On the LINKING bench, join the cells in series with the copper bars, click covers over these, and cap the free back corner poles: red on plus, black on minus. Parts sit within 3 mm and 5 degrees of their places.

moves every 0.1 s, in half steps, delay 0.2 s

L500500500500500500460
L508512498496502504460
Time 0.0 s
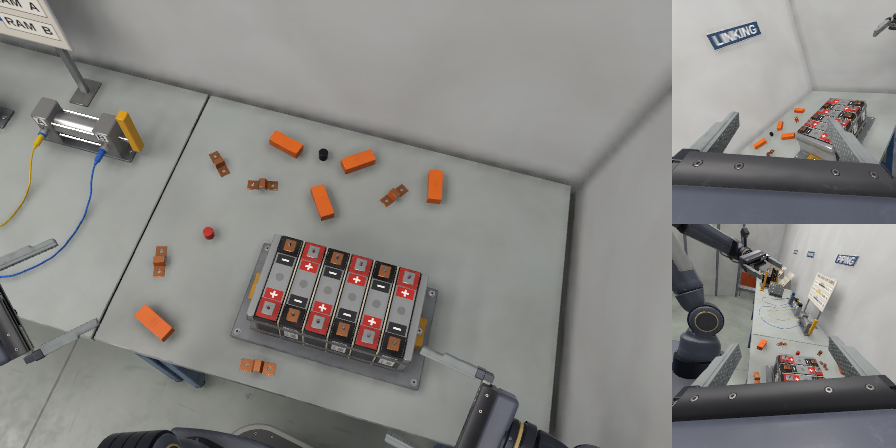C564 R526683276412514546538462584110e542652183 L415677311584510553545542421110e407657215

L522534497490504507460
L538558494483506513500
L551578493479508517460
L557590491479510519460
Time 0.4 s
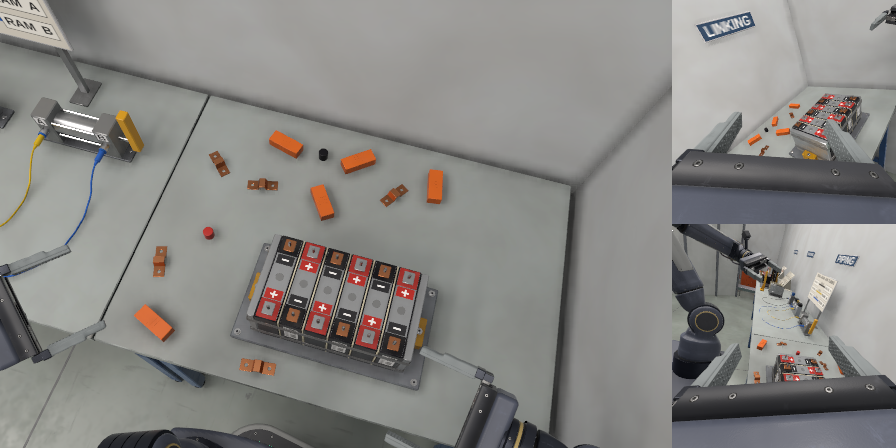C564 R526684276412514546538462584110e542652183 L420684310585518550541539417089e408657215

L559592489479512517470
L557592489479512517500
L557592489479512519500
L557590489481514519500
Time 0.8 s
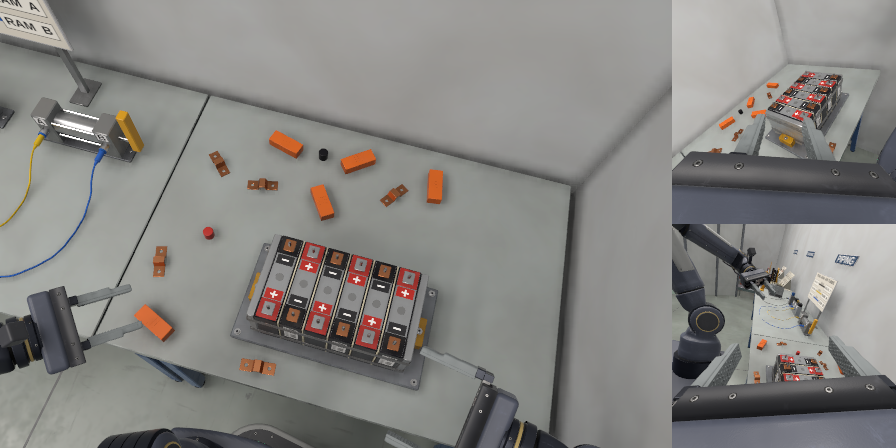C564 R526684276412514546538462584110e542652183 L432704308585536539529530409045e409655218

L555590489483514519500
L555592489483514517500
L553588489485514517500
L555588489485514517500
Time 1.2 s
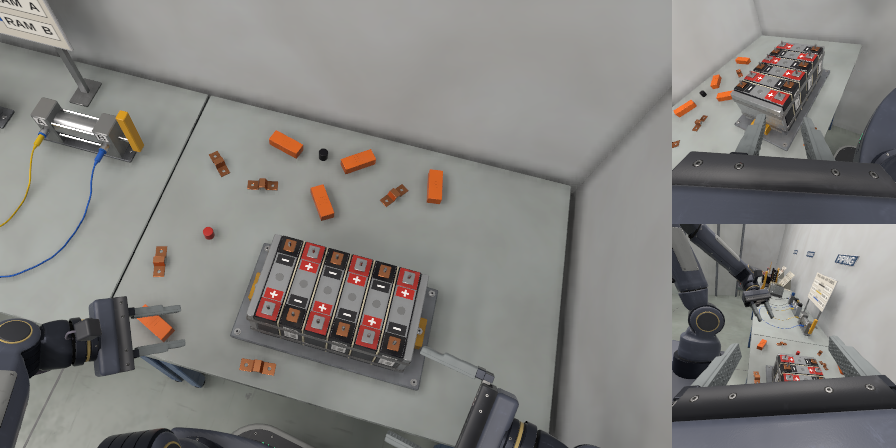C564 R526684276412514546538462584110e542652183 L444724306582551524516520403045e407652227

L553588489485514517500
L553588489487516517500
L553590489489518517500
L551590489489518517500
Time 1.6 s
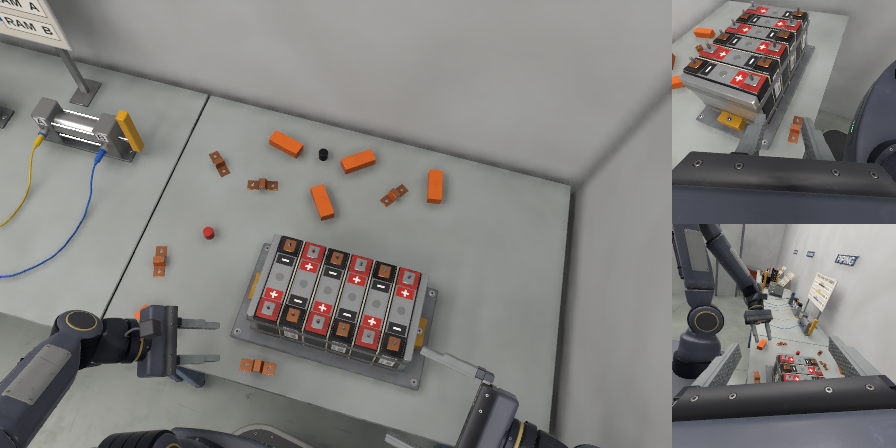C564 R526684276412514546538462584110e542652183 L456743304577563509503511401045e403649246

L549590489489516515500
L541580490491516513500
L527562492493514514500
L514538497497510510500
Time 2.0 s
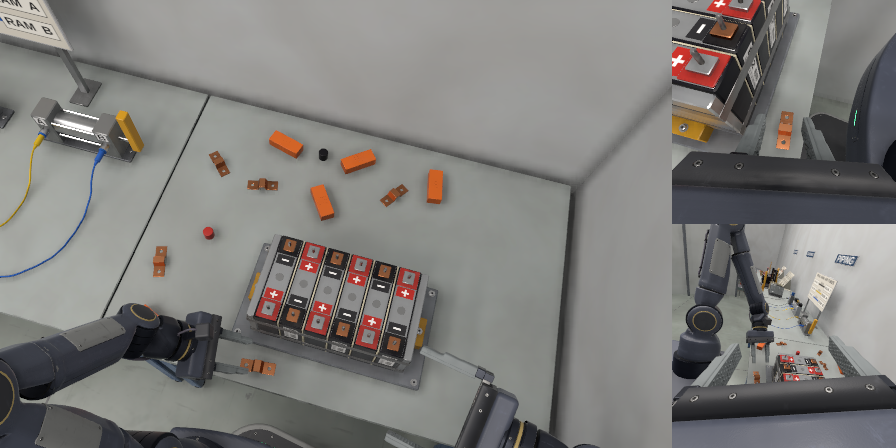C564 R526684276412514546538462584110e542652183 L467762302569572493488502401045e404651275

hold
L500500498500500500500
L498498498
hold
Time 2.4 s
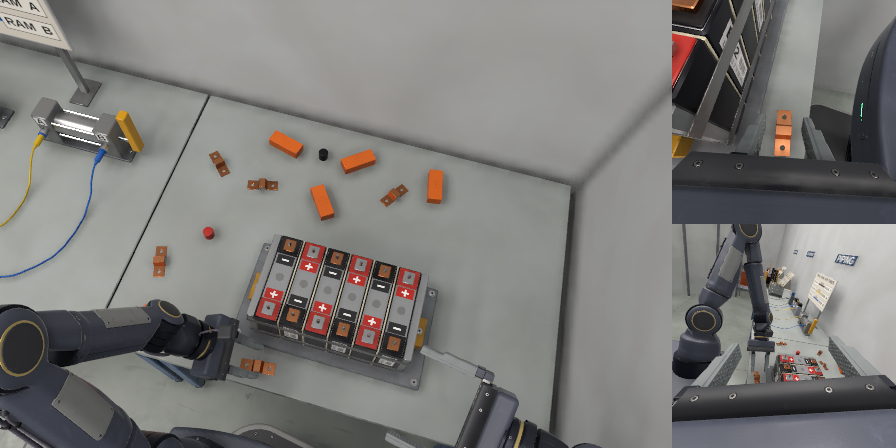C564 R526684276412514546538462584110e542652183 L469767301566575489484500401045e406653283

hold
L498516498
L498532498
L498538498
L498534500
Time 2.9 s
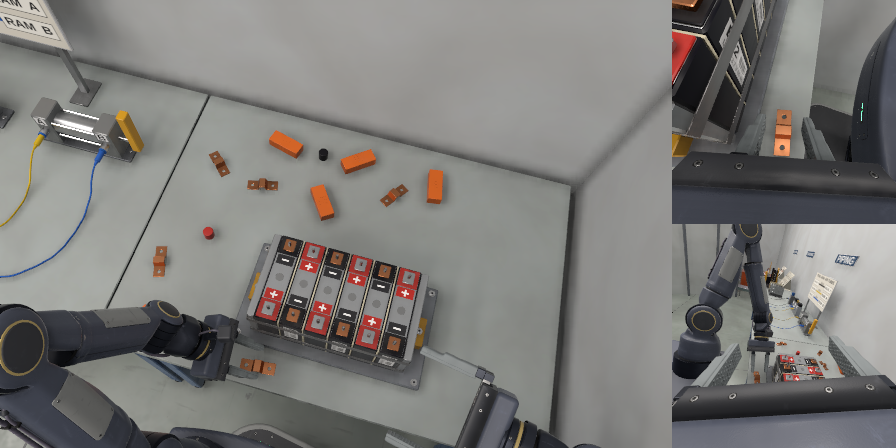C564 R526684276412514546538462584110e542652183 L469770301566574489484500401045e407655287

L500526498
L500516498
hold
hold
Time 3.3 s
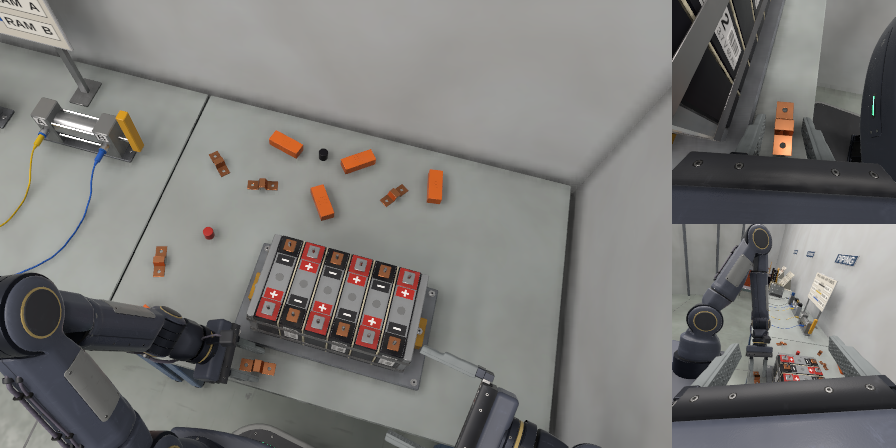C564 R526684276412514546538462584110e542652183 L469776301566574489484500401045e407659295

hold
L498500500500500500460
L498500500500500500460
L500500500500500500460
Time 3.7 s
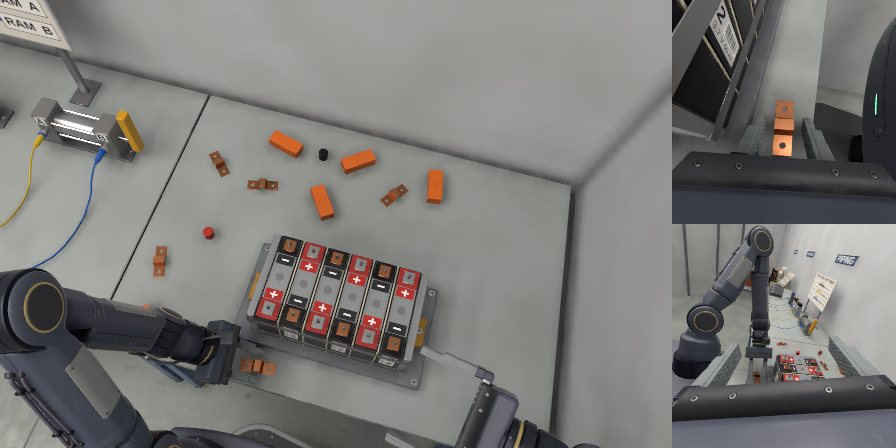C564 R526684276412514546538462584110e542652183 L468777301566574489484500401045e407659295

L500500498500500500464
hold
hold
hold
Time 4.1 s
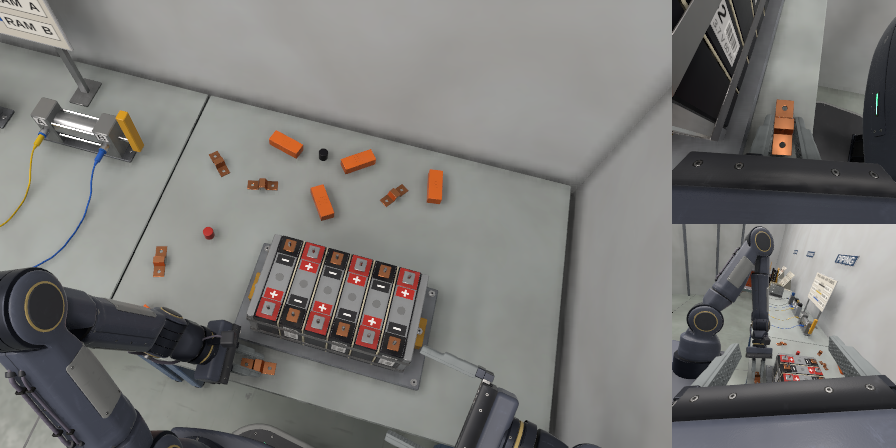C564 R526684276412514546538462584110e542652183 L468777301566574489484500401024e407659296

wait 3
L498478498
L496454498500502500500
L494430498
L496414500500504500500
L502402504500504500500
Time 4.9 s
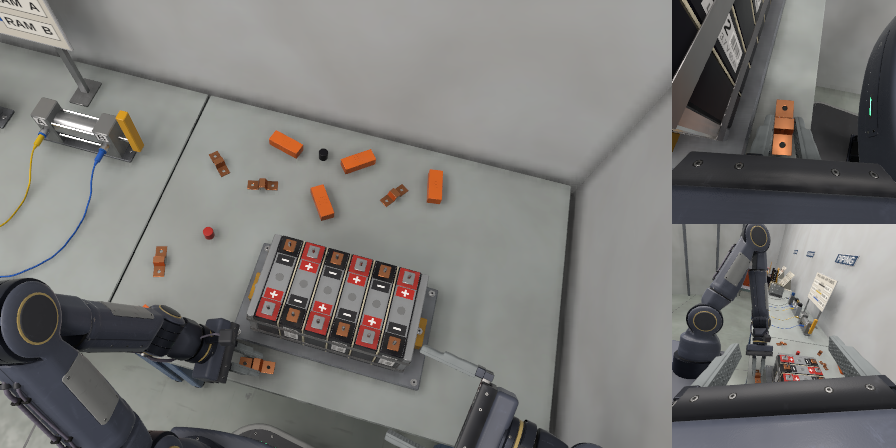C564 R526684276412514546538462584110e542652183 L468771301566574489483500401024e406654284

L508400508500504500500
L515402515500504498500
L521402521498506498500
L526402530
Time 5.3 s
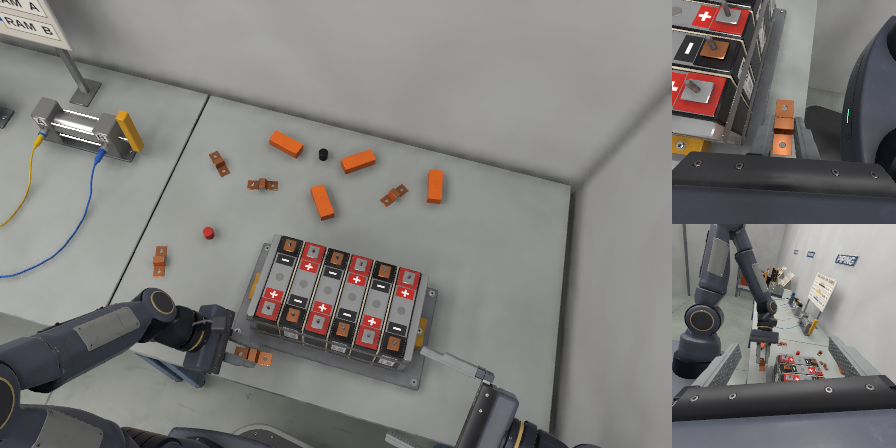C564 R526684276412514546538462584110e542652183 L469750303565575487481500402024e402650262

L532406540500504500500
L539424552500504498500
L542450563500504498500
L533500552500504498500
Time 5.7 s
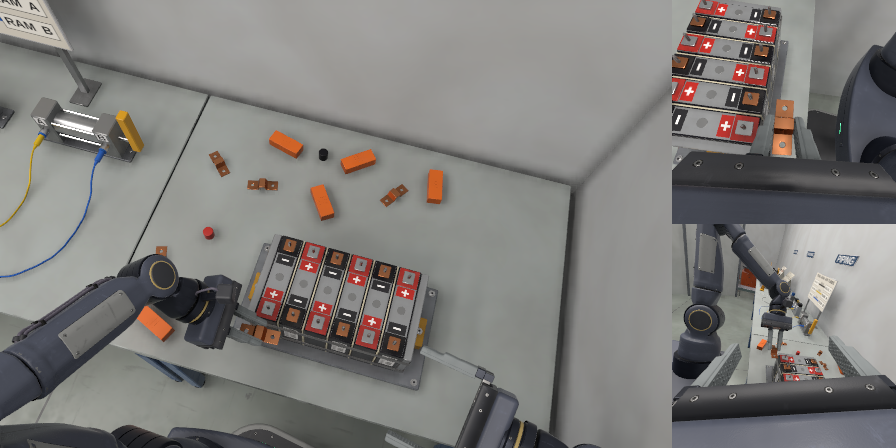C564 R526684276412514546538462584110e542652183 L475730310564575485477500403024e401650261

L520542531500504500500
L509548513
L502534504500502500500
L498516500
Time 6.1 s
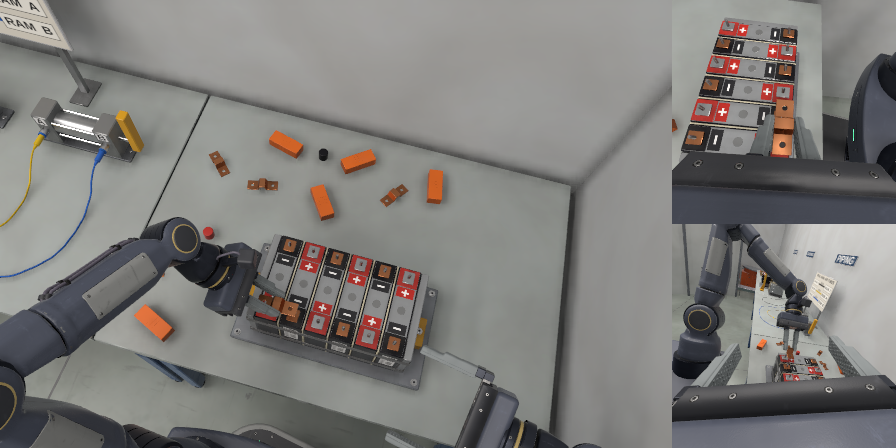C564 R526684276412514546538462584110e542652183 L481732320564575482474499403024e406650273

L498506498
hold
hold
hold
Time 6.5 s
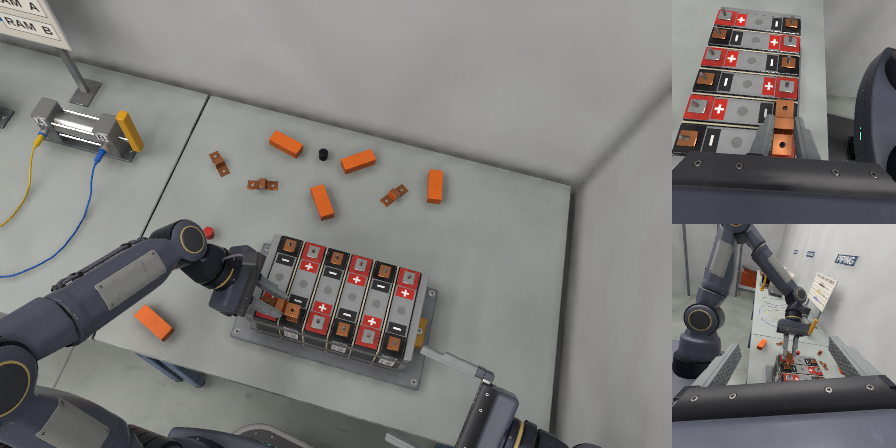C564 R526684276412514546538462584110e542652183 L481735320564575482473499404024e406651275

hold
hold
L498496496
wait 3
L500504500
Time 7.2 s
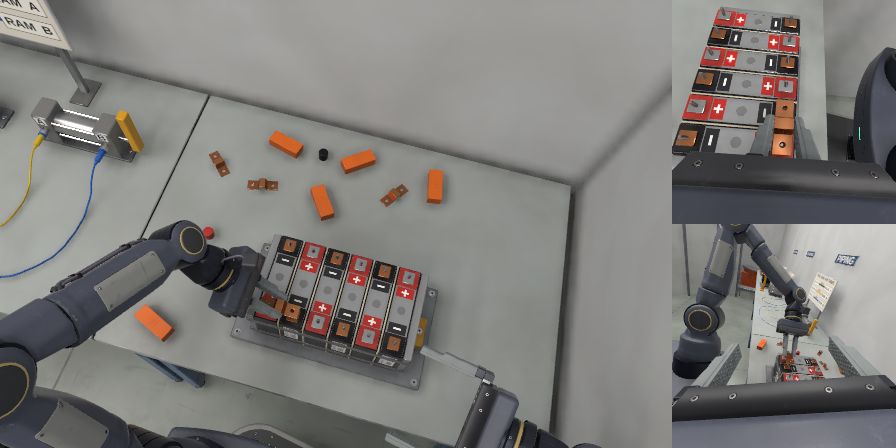C564 R526684276412514546538462584110e542652183 L481735319564575482473499404024e406651274

L500510498
L498516498
L498516498502500498500
L498516500
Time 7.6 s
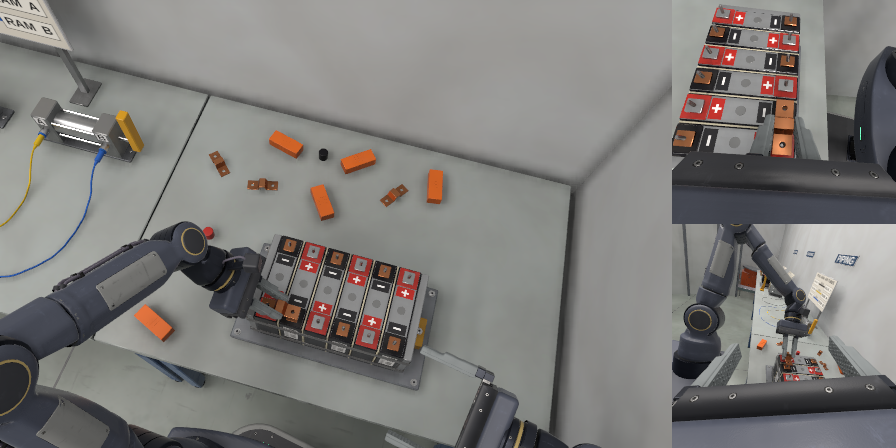C564 R526684276412514546538462584110e542652183 L481737319564575482473499404024e407651276

L498514498500500500500
L500512498
L500508498
hold
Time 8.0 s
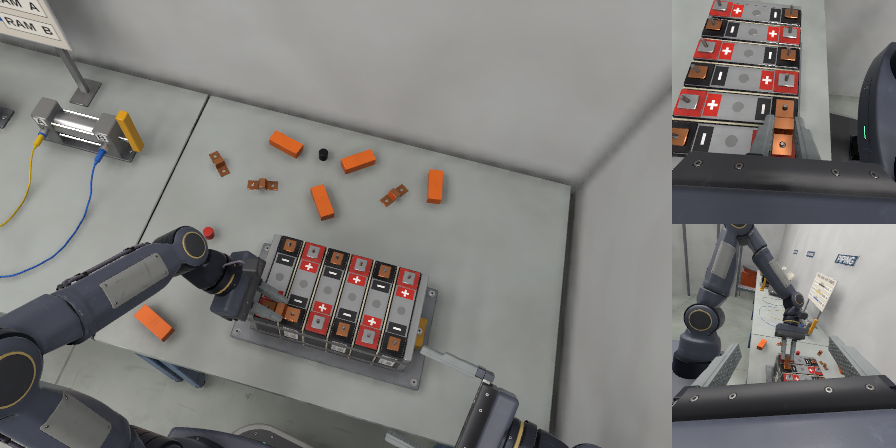C564 R526684276412514546538462584110e542652183 L481741319564574482473500404024e407651278

hold
L498500498500500500512
hold
hold
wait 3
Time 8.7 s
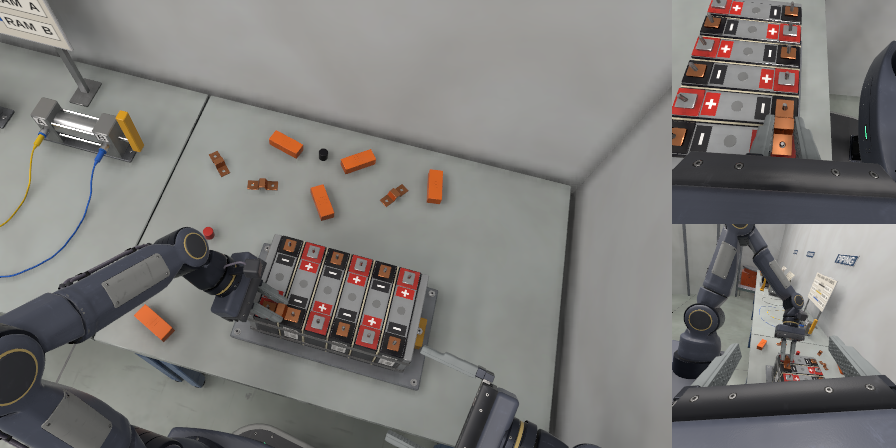C564 R526684276412514546538462584110e542652183 L481741319564574482473500404029e407651278

L500494500500500500509
L500472500
L498452500500498500500
L488450505502488502500
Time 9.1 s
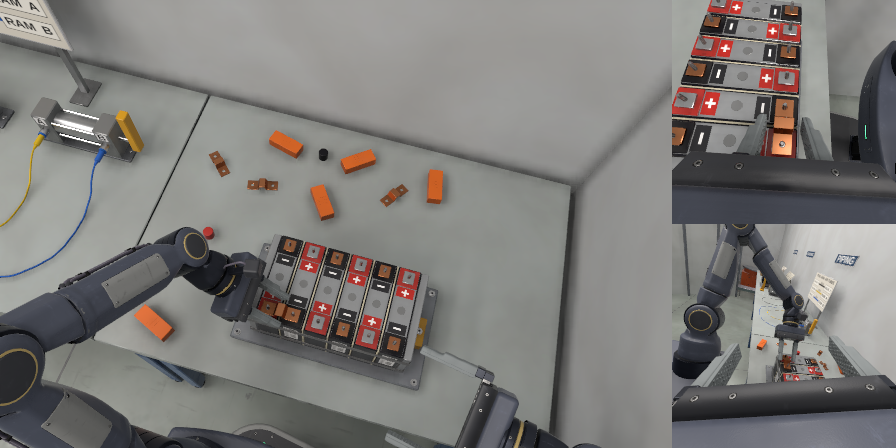C564 R526684276412514546538462584110e542652183 L481740320564574482473500404045e407651277

L475460515502476504500
L461476524502468506500
L450490531502466508500
L444498535500464508500
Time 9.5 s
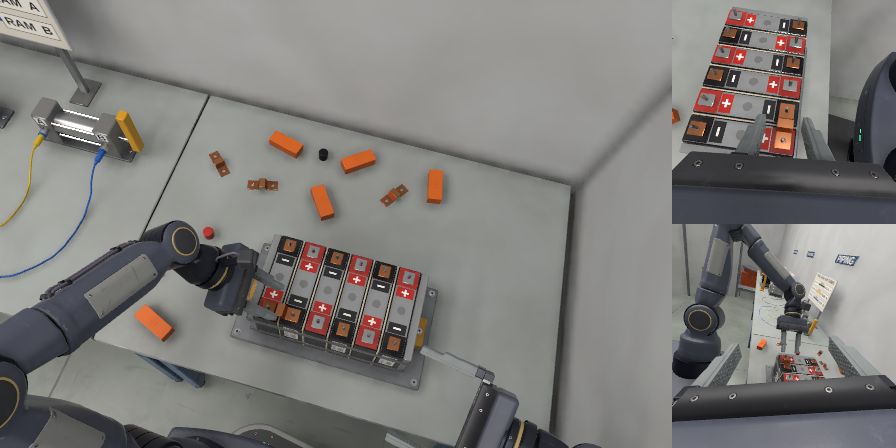C564 R526684276412514546538462584110e542652183 L477731322564576490485500401045e403650267

L442504535500462506500
L444508535500462506500
L442512533500464508500
L442516533498464508500
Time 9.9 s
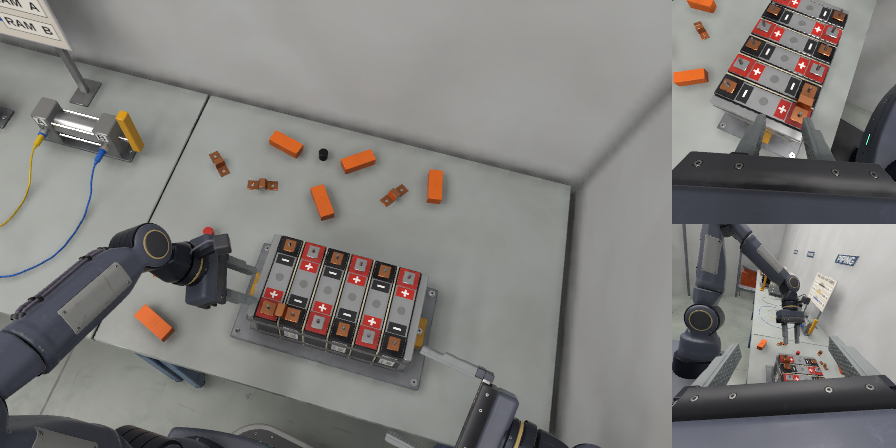C564 R526684276412514546538462584110e542652183 L466731330561579507512500401045e401650260

L442518533498462508500
L444518533498462508500
L446518531498464508500
L446520529498464508500
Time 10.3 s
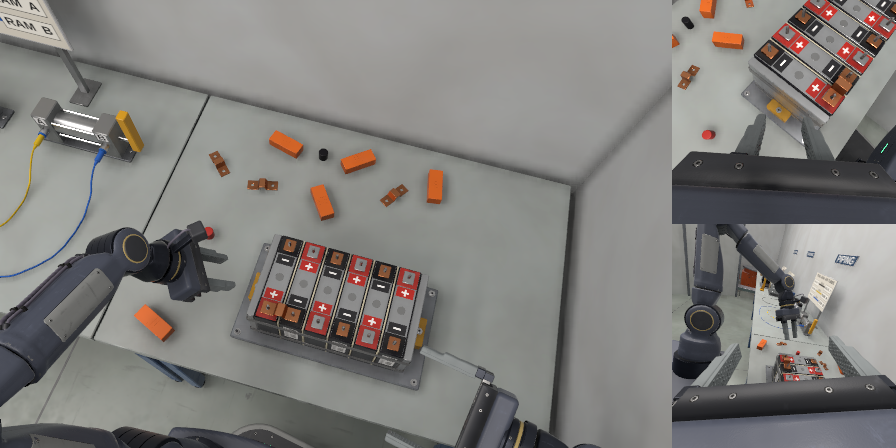C564 R526684276412514546538462584110e542652183 L453735337552583522539500408045e401649258

L444524529498464508500
L444526529496462506500
L446526527496464506500
L444528527496464506500
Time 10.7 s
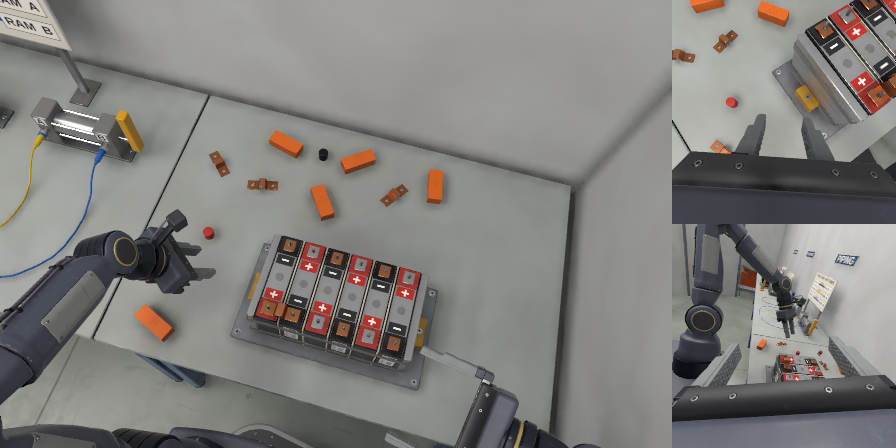C564 R526684276412514546538462584110e542652183 L441739344540586532563500422045e402649260

L444528527494462506500
L446530527494462506500
L450532525496464506500
L451536523494464504500
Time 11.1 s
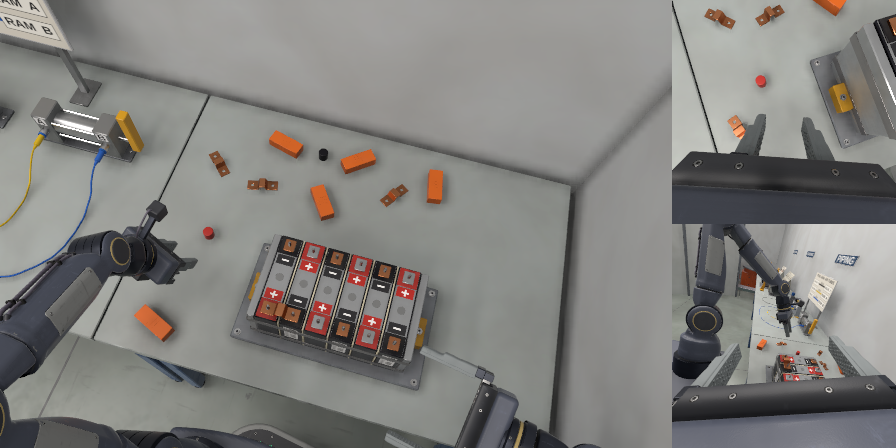C564 R526684276412514546538462584110e542652183 L430746350527589537582500442045e403650265

L453538521494462504500
L455542519494462504500
L459542518494464502500
L467542514494468502500e517508547
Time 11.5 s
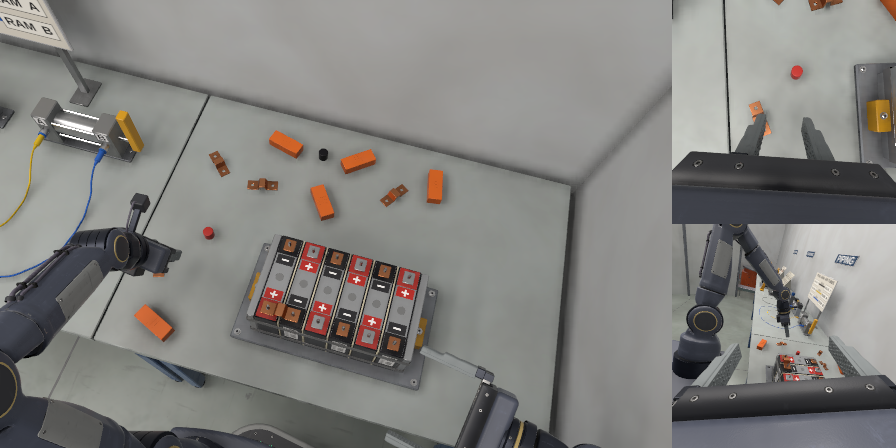C564 R526684276412514546538462584110e542652183 L419754355513591539594500467045e404651273

L475542509494472502500e535506548
L482538505494474502500e549504547
L486534503496472502500e558504544
L492524502498476502500e552504533
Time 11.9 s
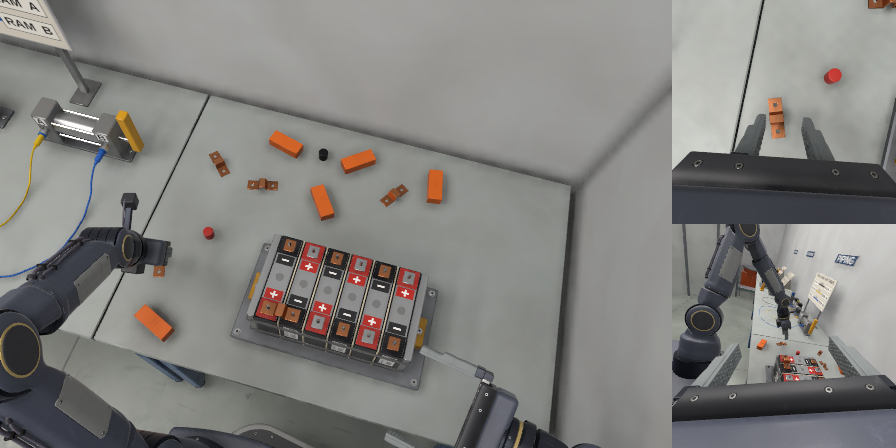C564 R526684276412514546538462584110e542652183 L413764358504593536599500490045e410653284

L496512498498486500500e531502518
hold
hold
hold
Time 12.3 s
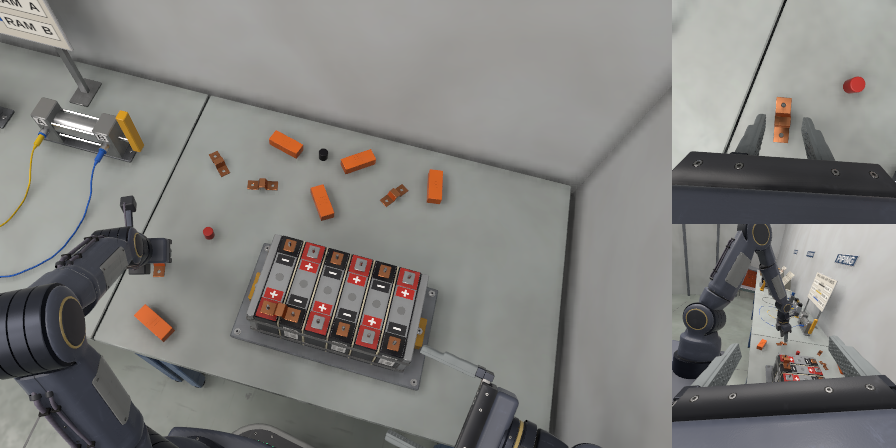C564 R526684276412514546538462584110e542652183 L411768358499594534600500504045e417653288

L498516498
L498532498e510512529
L498538498e514516533
L498532498e510514529
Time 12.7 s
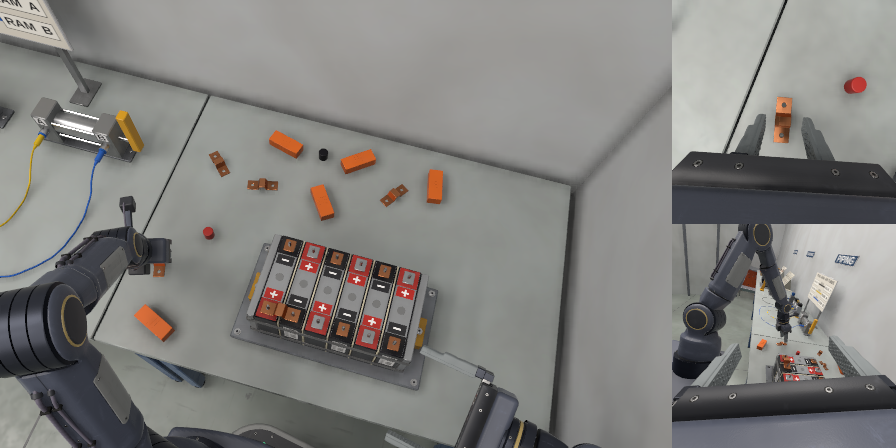C564 R526684276412514546538462584110e542652183 L411770358499594534600500504045e418654291

L500524498
L500514498
L500506498
hold
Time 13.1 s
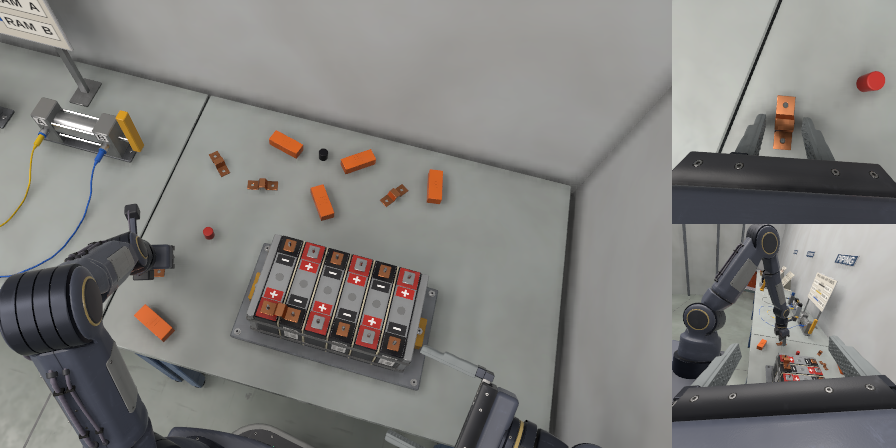C564 R526684276412514546538462584110e542652183 L411777358499594534600500504045e419657296

hold
L498500498500500500460
L498500498500500500460
L500500498500500500460
L500498498500500500464
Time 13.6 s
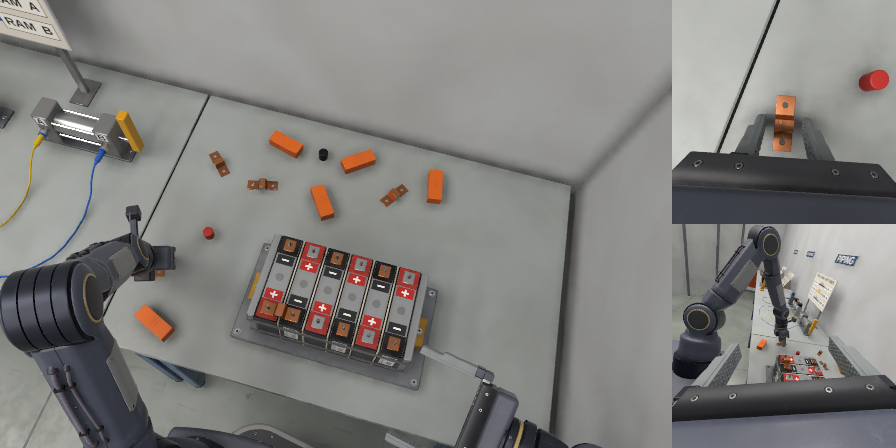C564 R526684276412514546538462584110e542652183 L411778358499594534600500503043e419657296

hold
hold
hold
hold
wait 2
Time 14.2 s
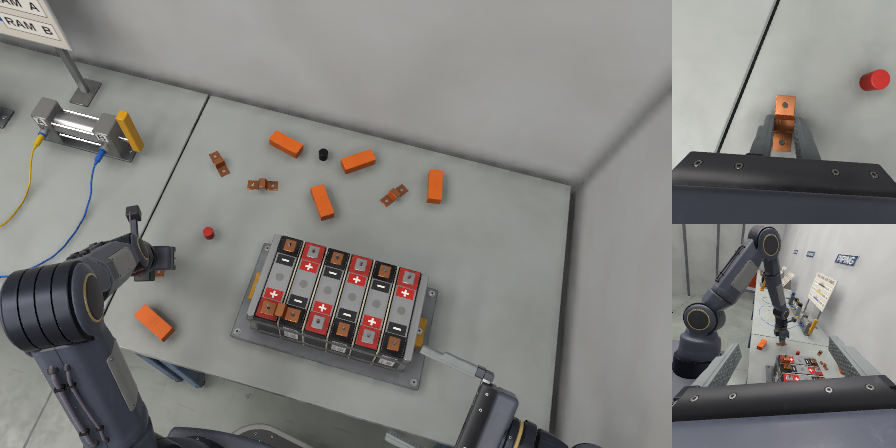C564 R526684276412514546538462584110e542652183 L411778358499594534600500503024e419657296

L500480498500504500500e513492487
L504456498500510500500e516482469
L516434497502520500500
L522422495500528500500
L534418494500534500500
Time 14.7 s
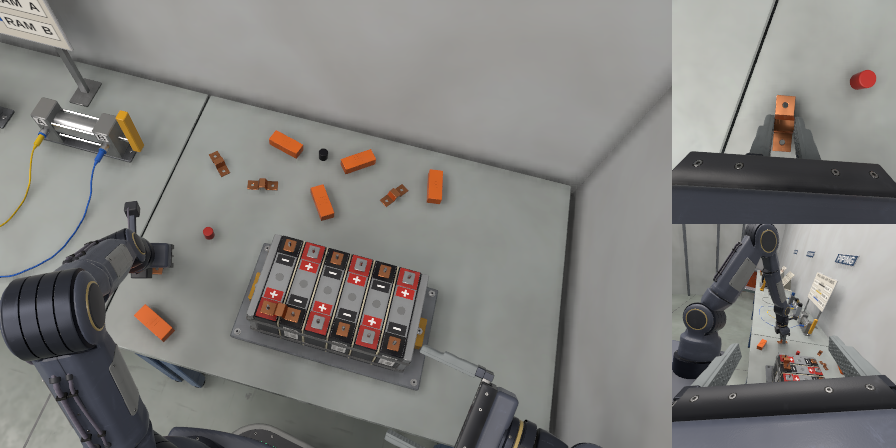C564 R526684276412514546538462584110e542652183 L412769358501594535600500495024e421653290

L547420493500536500500
L559424489500536500500
L565430490500536500500
L573438490500536500500
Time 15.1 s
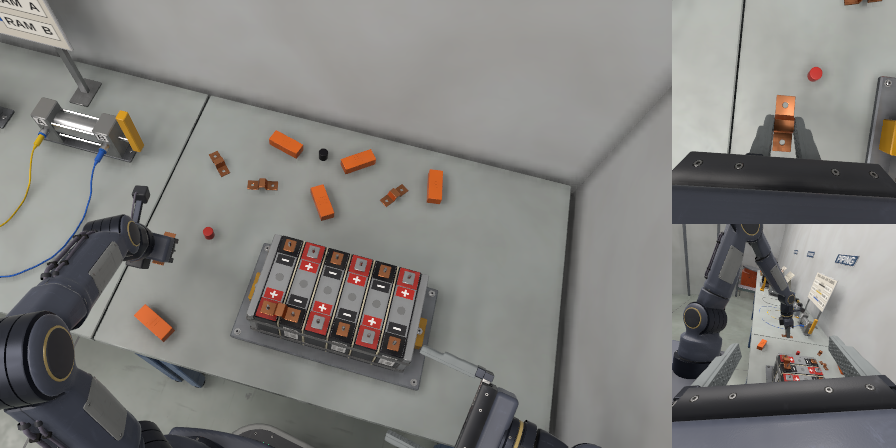C564 R526684276412514546538462584110e542652183 L422752357510594533595500470024e415649276

L581444489500538500500
L583452487500538500500
L585456487500536500500
L587462485498536500500
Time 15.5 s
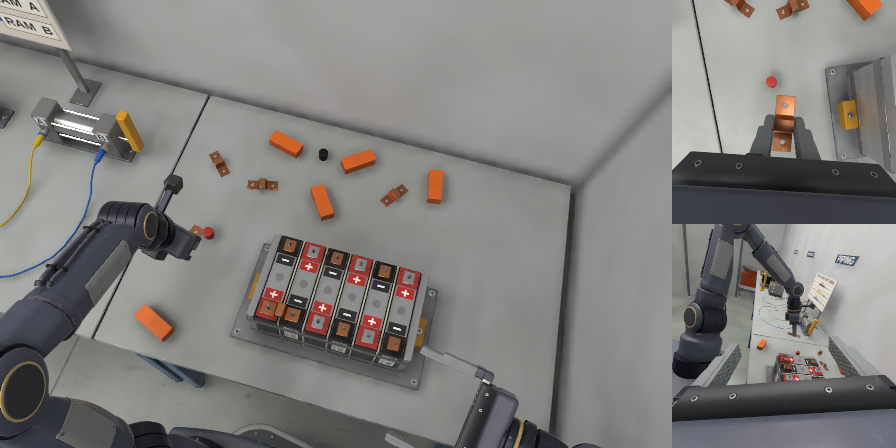C564 R526684276412514546538462584110e542652183 L439740355518594529583501444024e411648271

L593466486500536498500
L593470486500538498500
L591474483500536500500
L593478484500536500500
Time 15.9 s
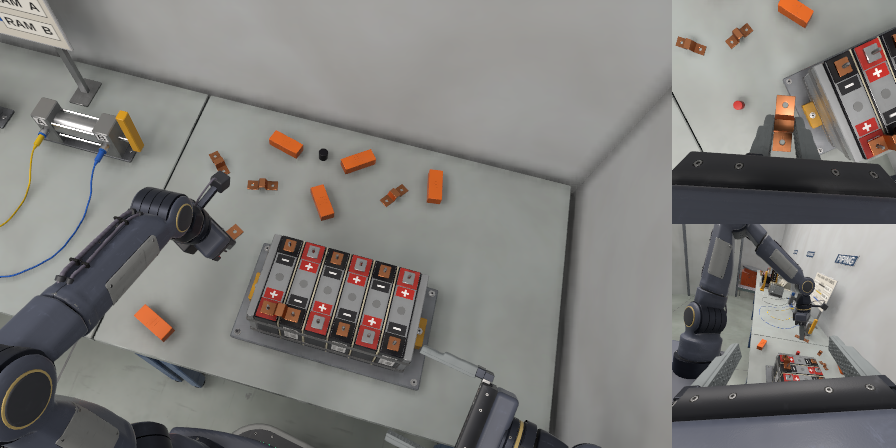C564 R526684276412514546538462584110e542652183 L459733352526594523565501424024e415648272

L593480486500536498500
L593484486500538498500
L593488484500538500500
L595492484500536500500
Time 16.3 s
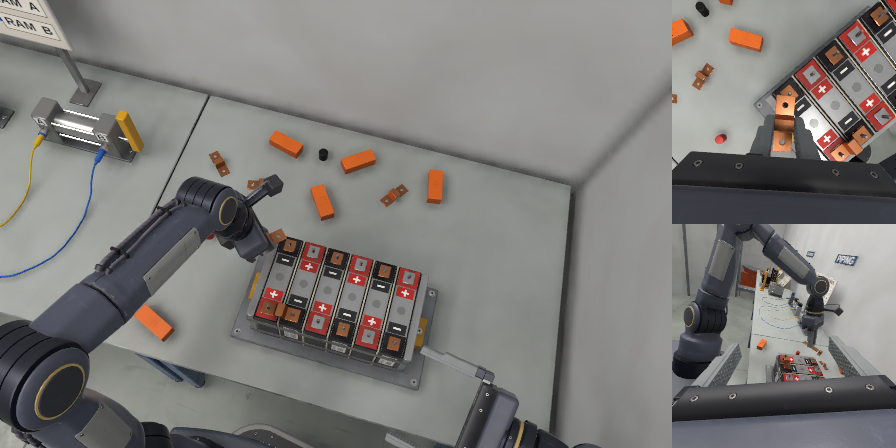C564 R526684276412514546538462584110e542652183 L479729349531594515542500409024e424648276

L593494484500536498500
L591498483500536498500
L591502483500536500500
L591508483500536500500
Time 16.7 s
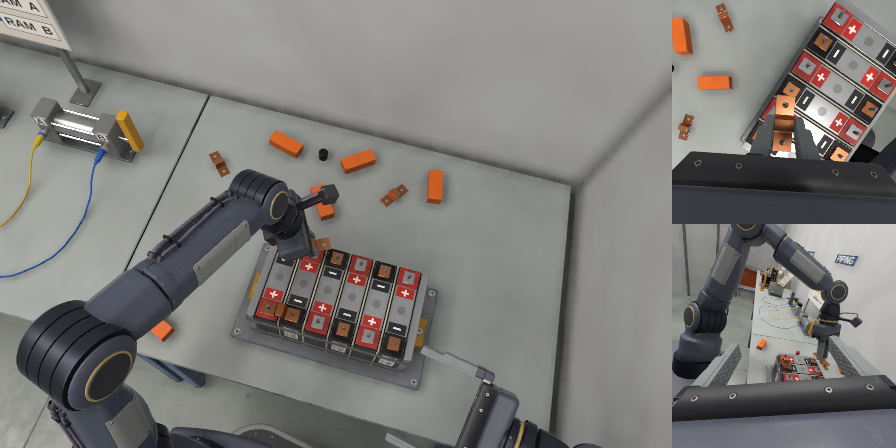C564 R526684276412514546538462584110e542652183 L500728346534594506515500401024e436650282

L591512483500536498500
L577520487500536498500
L565526488500536498500
L537526492500528498500
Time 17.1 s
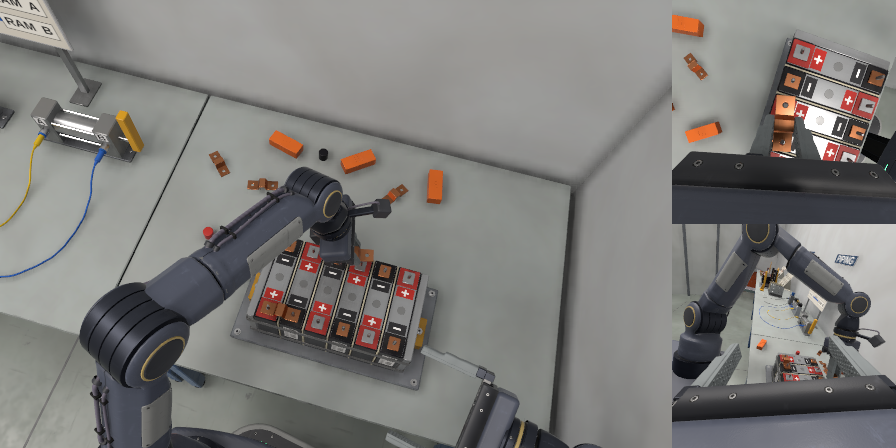C564 R526684276412514546538462584110e542652183 L519731342533594496487500401024e449655289

L516522493500520500500
L504510496
hold
L498498500500500498500
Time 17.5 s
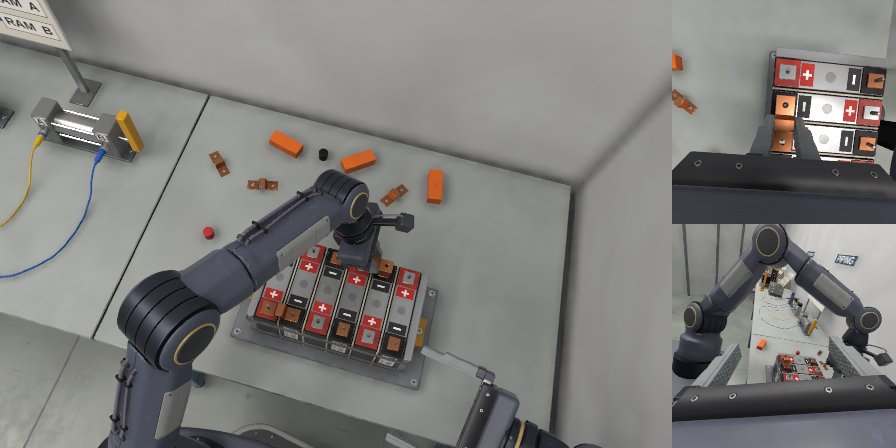C564 R526684276412514546538462584110e542652183 L525736341533594491473500404024e453658293

hold
hold
L496504498
L496508498
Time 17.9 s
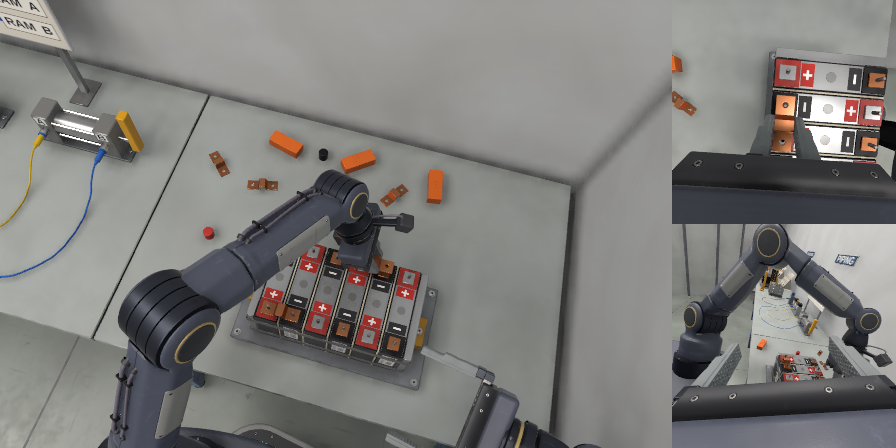C564 R526684276412514546538462584110e542652183 L525736342533594491473500404024e453658293

L496512498
L498516500502500502500
L498516500
L498514498500500500500
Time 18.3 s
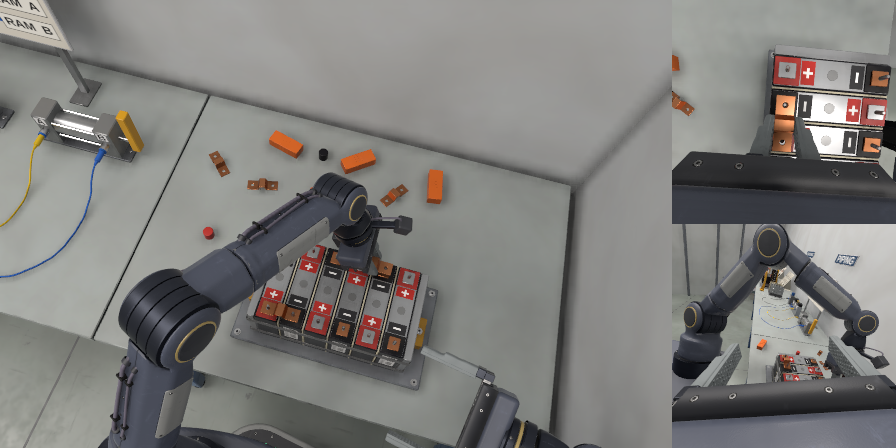C564 R526684276412514546538462584110e542652183 L524739342533594491473500404024e454659293

L498512498
L498508498
hold
hold
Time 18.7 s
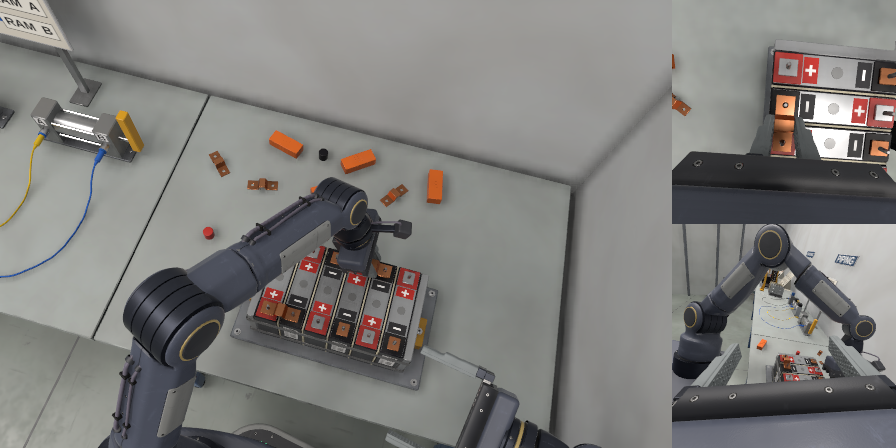C564 R526684276412514546538462584110e542652183 L525742341533594491473500404024e454659294

L498500500500500500512
hold
hold
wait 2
L498500498
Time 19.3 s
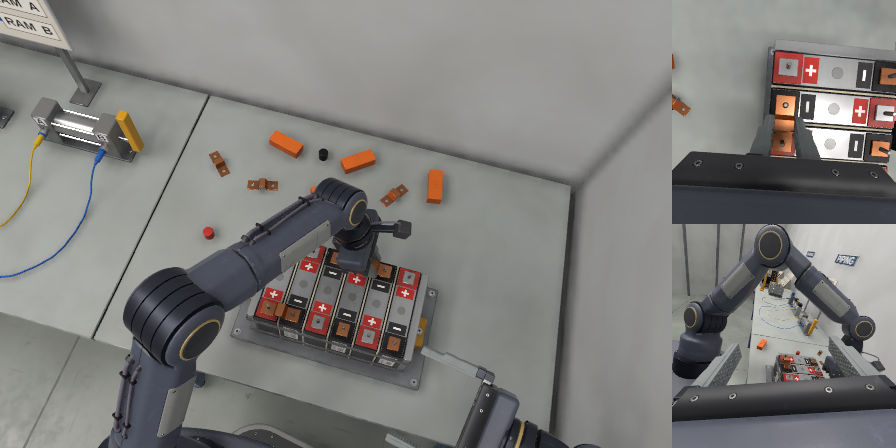C564 R526684276412514546538462584110e542652183 L524742342533594491473500404035e454659294

L498484498500500500509
L498458498
L503446512500494498500
L510448535500484496500
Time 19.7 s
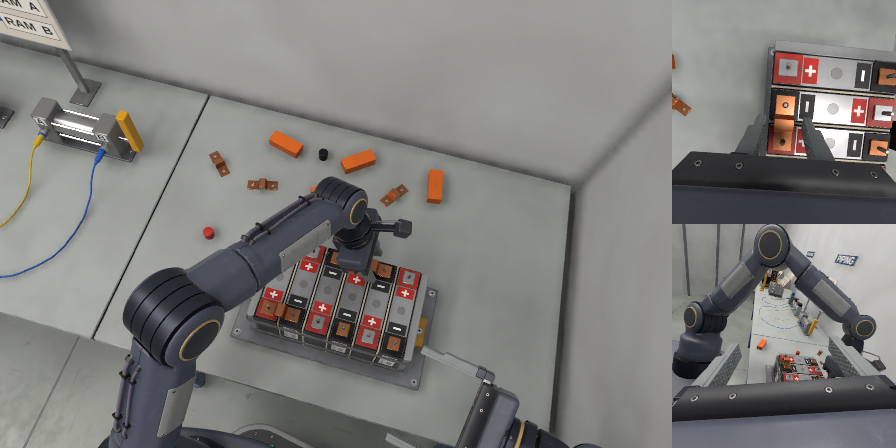C564 R526684276412514546538462584110e542652183 L524738342533594491473500404045e453659293

L518466561498474494500
L527492582498470492500
L531514592500468492500
L529526592501466490500
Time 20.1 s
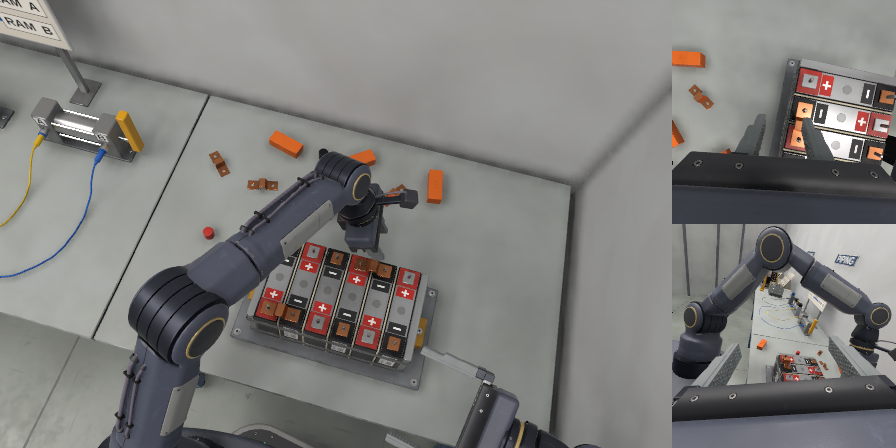C564 R526684276412514546538462584110e542652183 L529731354537593496489500401045e457662297

L527534590501466490500
L527538590503466490500
L527544588503466490500
L525550586503466490500
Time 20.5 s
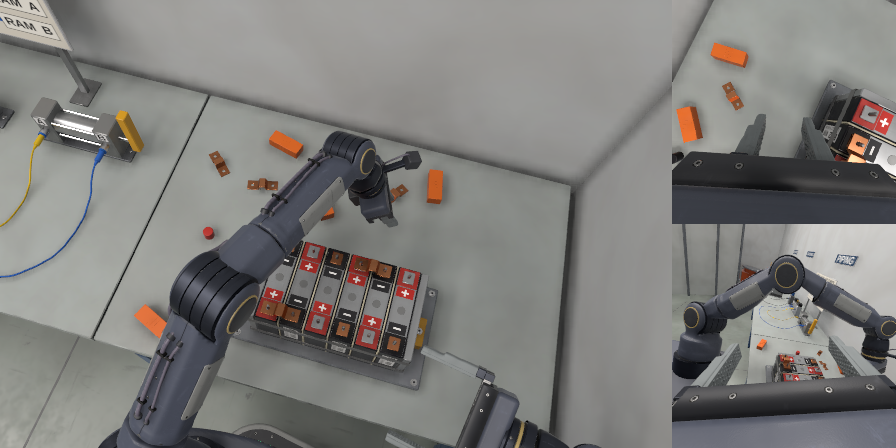C564 R526684276412514546538462584110e541652183 L535738373543590506514500401045e465674306

L523554580505466490500
L522562575505464490500
L518566567505466490500
L514576561506466492500
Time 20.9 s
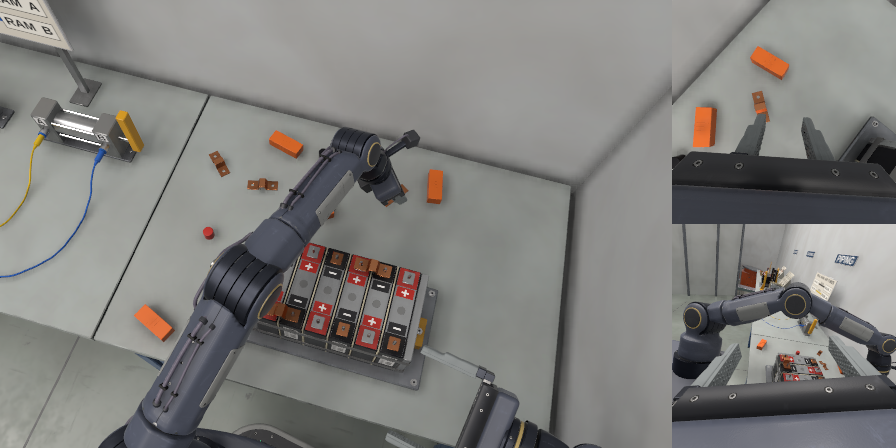C564 R526684276412514546538462584110e541652183 L541750391545587519539500408045e472689314

L509572547506468492500
L506562526506470492500
L499538512504478494500
hold
